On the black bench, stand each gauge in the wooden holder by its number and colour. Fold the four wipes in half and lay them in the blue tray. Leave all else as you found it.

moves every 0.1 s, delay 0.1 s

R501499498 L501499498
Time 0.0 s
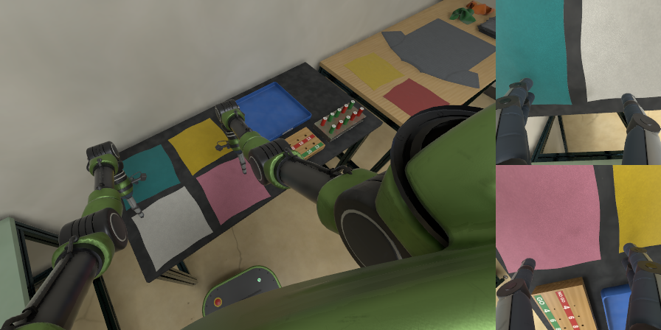C560 R488714384500600500457500590126t500425646i512574647m488574647e516628327 L389714337500600500543500410126t500575645i512426647m488426647e416628279

B500497501
B501490502
B502480505
R503499500 B503470508
B503461511
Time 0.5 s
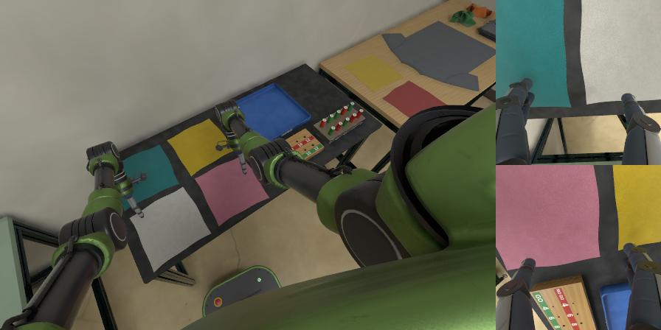C560 R489714385501600500457500590126t500425646i512574647m488574647e517628327 L390714337501600500543500410126t500575645i512426647m488426647e417628279

B504453512
B505445514
B506439515
B506435517
B506433517
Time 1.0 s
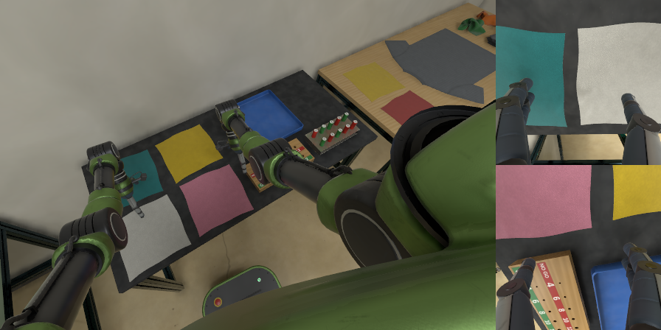C560 R488714385500600500457500590126t500425646i512574647m488574647e514627326 L389714337500600500543500410126t500575645i512426647m488426647e414628278

B506432518
L501498499 B506433518
B506435517
B506438516
B505443514
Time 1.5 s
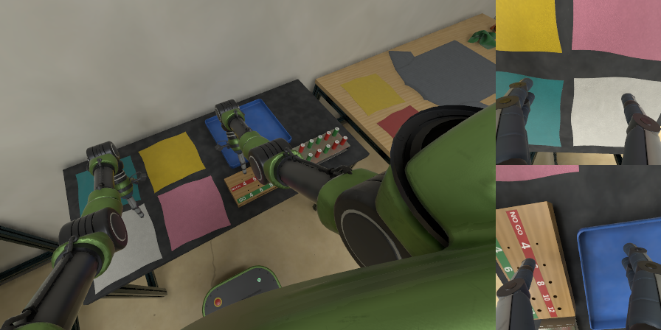C560 R488714384500600500457500590126t500425646i512574647m488574647e513627325 L388714336500600500543500410126t500575645i512426647m488426647e413628277

B504450513
B503458511
B503467509
B502476506
B501487503
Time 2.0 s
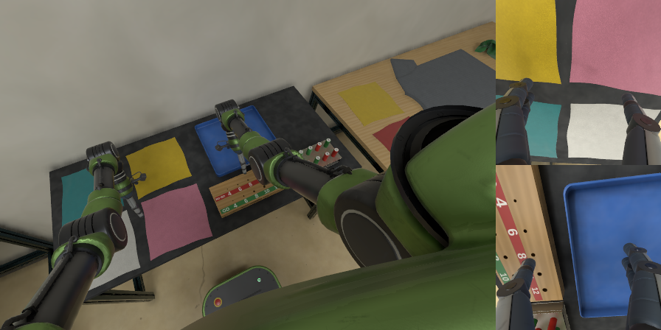C560 R487714384500600500457500590126t500425646i512574647m488574647e513627325 L388714336500600500543500410126t500575645i512426647m488426647e414628277

hold
hold
hold
hold
hold
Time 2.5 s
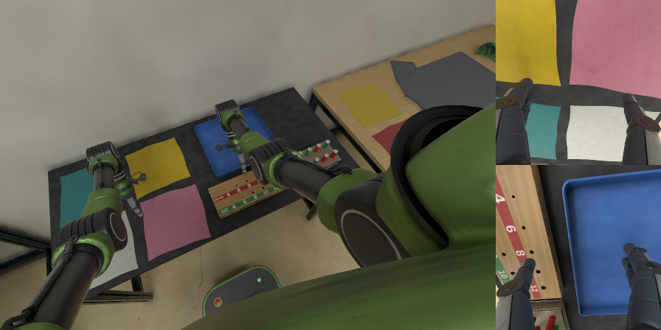C560 R488714385500600500457500590126t500425646i512574647m488574647e517627327 L389714337500600500543500410126t500575645i512426647m488426647e417628279

hold
R503499502502503500500t500507500i500493500m500493500
R504499504505506500500t500512500i500488500m500488500
R505499508508512500500t500511500i500489500m500489500
R507499512511515501500t500511499i500490499m500490499
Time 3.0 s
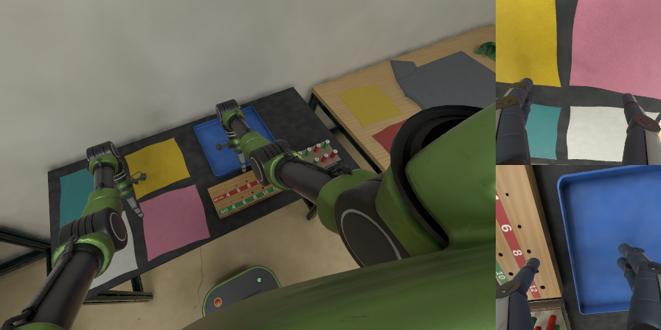C560 R489714385500600503461497592113t500434646i512564647m488564647e516628326 L389714336500600500543500410126t500575645i512426647m488426647e416628278

R510498513512518501500t500511500i500489500m500489500
R512498513512519501500t500511500i500489500m500489500
R514497510511520501500t500512500i500488500m500488500
R514497508510520501500t500511500i500489500m500489500
R515495505509521501500t500511500i500489500m500489500
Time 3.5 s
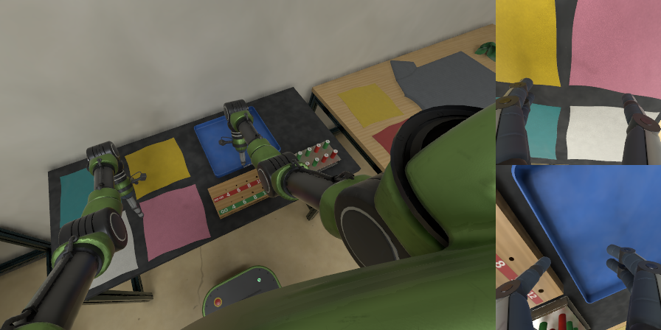C560 R493713392502598519487481597080t500451646i512548647m488548647e522634321 L389714337500600500543500410126t500575645i512426647m488426647e416628279

R515495502508521501500t500511500i500488500m500488500
R516494498506522501500t500512500i500488500m500488500
R518494495505522501500t500512500i500488500m500488500
R519493493504522501500t500503499i500498499m500498499
R519494490504522501500t500513497i500490498m500490498
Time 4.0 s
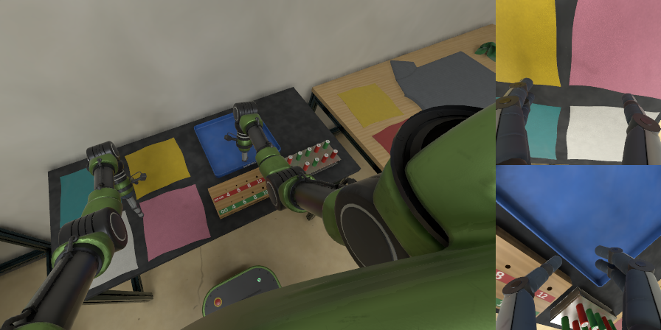C560 R500711392509596527518472594046t500468646i512531647m488531647e527641314 L389714337500600500543500410126t500575645i512426647m488426647e416628279

R519494486503522501500t500503500i500498500m500498500
R520493483502522501500t500512497i500490498m500490498
R520493481501522501500t500499501i500499501m500499501
R519492479501522501500t500507498i500494499m500494499
R519493476500522502500t500496502i500502501m500502501
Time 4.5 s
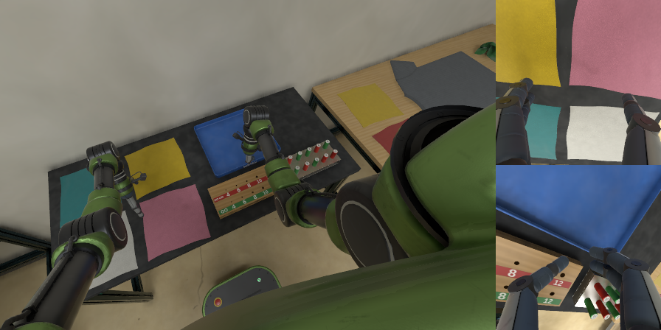C560 R508709386516595526548469582031t500476644i512525646m488525646e533646304 L389714337500600500543500410126t500575645i512426647m488426647e416628279

R518492474499522502500
R515493476499519502500
R511494481499515501500
R507497488
hold
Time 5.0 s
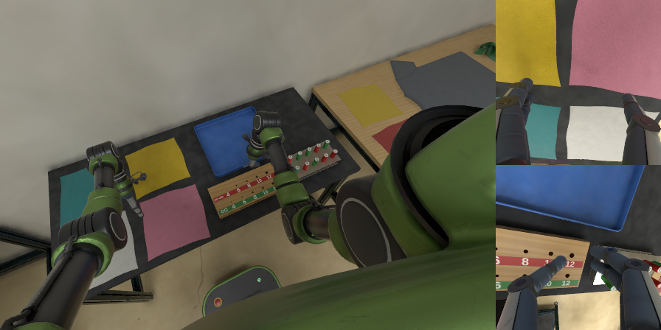C560 R515706377520596520570471566035t500473646i512526646m488526646e537651294 L388714337500600500543500410126t500575645i512426647m488426647e416627279

hold
R500499499
hold
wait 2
R500499498
R500499498
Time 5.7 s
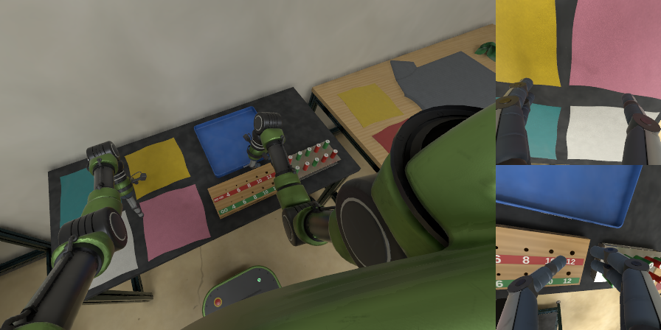C560 R515706376521596520571471565035t500473646i512526646m488526646e538651293 L388714337500600500543500410126t500575645i512426647m488426647e416627279

R500499498
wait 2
R504499498500504501500
R509499498500508503500
R516499497499514504500
R522499497499518505500
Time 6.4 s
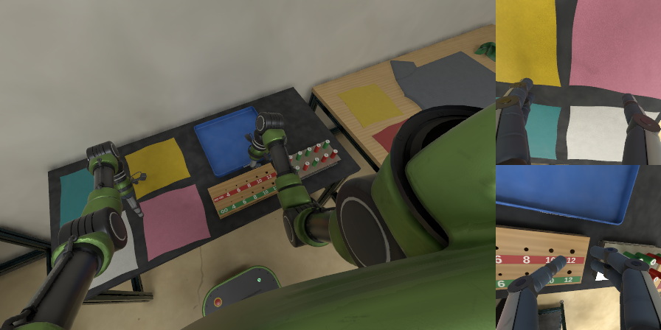C560 R517706376520596518575473561035t500473646i512526646m488526646e538651292 L389714337500600500543500410126t500575645i512426647m488426647e416627279

R525499497499521506500
R526499496499522506500
R525499496499522506500
R525499496498522506500
R525499497499522506500
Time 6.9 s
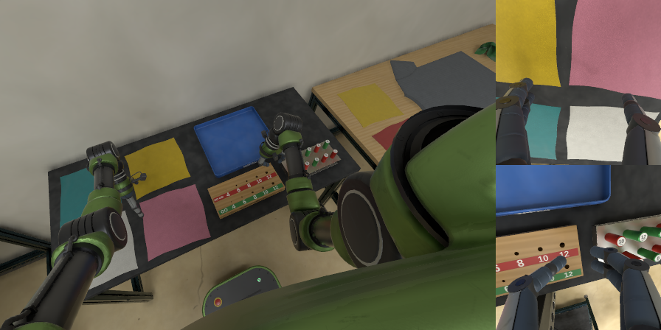C560 R527705375516598511592481535035t500473646i512526646m488526646e542652289 L388714337500600500543500410126t500575645i512426647m488426647e416627279

R526500497499522506500
R525500496499522506500
R525499496499522506500
R525499496499522506500
R526499496499522506500
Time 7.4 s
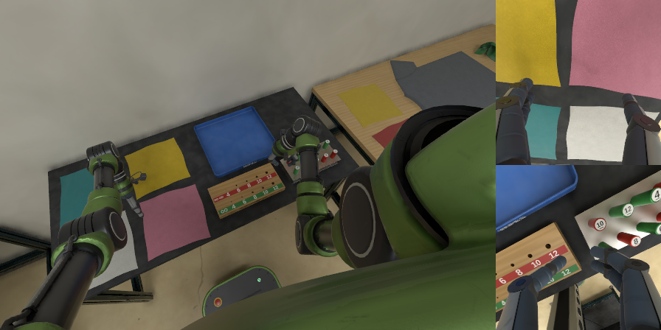C560 R537705373509599504599491504035t500473646i512526646m488526646e545653285 L388714337500600500543500410126t500575645i512426647m488426647e416627279

R526499496498522506500
R525500497499521505500
R525502496499521505500
R524505496499521504500
R521508496499519503500
